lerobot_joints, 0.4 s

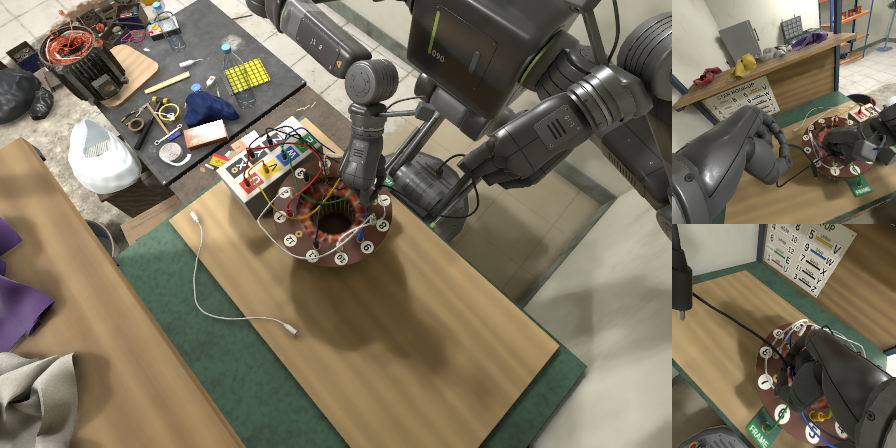R joints 108 16 -93 107 73 -63 85, 426 106 200, -15 26 -95, 94 33 -6, 1, tips 17 34 107, 18 56 109, 6 45 63, -10 42 56, -22 42 51. L joints 107 65 -48 121 93 -91 65, 386 221 415, 16 -37 -91, -98 -1 -17, 0, tips 18 -40 107, 19 -52 108, 7 -45 63, -10 -43 56, -22 -42 51. Torso joints 262. Base. Camera 687 294 832, -23 -29 -93, -74 67 -2
{"right_j1.pos": 108.2, "right_j2.pos": 16.5, "right_j3.pos": -93.1, "right_j4.pos": 107.0, "right_j5.pos": 73.5, "right_j6.pos": -63.3, "right_j7.pos": 84.8, "right_grip.pos": 1, "right_thumb_x.pos": 17.4, "right_thumb_y.pos": 34.2, "right_thumb_z.pos": 107.2, "right_index_x.pos": 18.4, "right_index_y.pos": 56.1, "right_index_z.pos": 108.6, "right_middle_x.pos": 6.4, "right_middle_y.pos": 45.2, "right_middle_z.pos": 62.9, "right_ring_x.pos": -10.0, "right_ring_y.pos": 42.1, "right_ring_z.pos": 56.3, "right_little_x.pos": -21.8, "right_little_y.pos": 41.9, "right_little_z.pos": 50.9, "left_j1.pos": 106.9, "left_j2.pos": 65.5, "left_j3.pos": -48.0, "left_j4.pos": 121.2, "left_j5.pos": 93.0, "left_j6.pos": -91.3, "left_j7.pos": 64.7, "left_grip.pos": 0, "left_thumb_x.pos": 17.5, "left_thumb_y.pos": -40.3, "left_thumb_z.pos": 107.5, "left_index_x.pos": 19.0, "left_index_y.pos": -51.8, "left_index_z.pos": 108.3, "left_middle_x.pos": 6.7, "left_middle_y.pos": -44.7, "left_middle_z.pos": 62.8, "left_ring_x.pos": -10.1, "left_ring_y.pos": -43.2, "left_ring_z.pos": 55.7, "left_little_x.pos": -21.9, "left_little_y.pos": -42.0, "left_little_z.pos": 50.7, "t1.pos": 262.5, "forward.pos": 0.0, "left.pos": 0.0, "turn_left.pos": 0.0}

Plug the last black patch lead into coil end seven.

{"right_j1.pos": 107.2, "right_j2.pos": 16.9, "right_j3.pos": -93.6, "right_j4.pos": 107.9, "right_j5.pos": 71.1, "right_j6.pos": -62.3, "right_j7.pos": 86.0, "right_grip.pos": 0, "right_thumb_x.pos": 19.6, "right_thumb_y.pos": 52.8, "right_thumb_z.pos": 95.8, "right_index_x.pos": 21.5, "right_index_y.pos": 39.9, "right_index_z.pos": 98.0, "right_middle_x.pos": 6.4, "right_middle_y.pos": 44.5, "right_middle_z.pos": 62.6, "right_ring_x.pos": -10.5, "right_ring_y.pos": 41.6, "right_ring_z.pos": 56.9, "right_little_x.pos": -21.4, "right_little_y.pos": 41.9, "right_little_z.pos": 50.8, "left_j1.pos": 106.9, "left_j2.pos": 65.5, "left_j3.pos": -48.0, "left_j4.pos": 121.2, "left_j5.pos": 93.0, "left_j6.pos": -91.3, "left_j7.pos": 64.7, "left_grip.pos": 0, "left_thumb_x.pos": 20.6, "left_thumb_y.pos": -58.2, "left_thumb_z.pos": 94.5, "left_index_x.pos": 23.2, "left_index_y.pos": -35.5, "left_index_z.pos": 95.5, "left_middle_x.pos": 6.7, "left_middle_y.pos": -44.5, "left_middle_z.pos": 62.9, "left_ring_x.pos": -10.2, "left_ring_y.pos": -43.4, "left_ring_z.pos": 55.6, "left_little_x.pos": -21.5, "left_little_y.pos": -42.0, "left_little_z.pos": 50.7, "t1.pos": 262.5, "forward.pos": 0.1, "left.pos": -0.1, "turn_left.pos": 0.0}
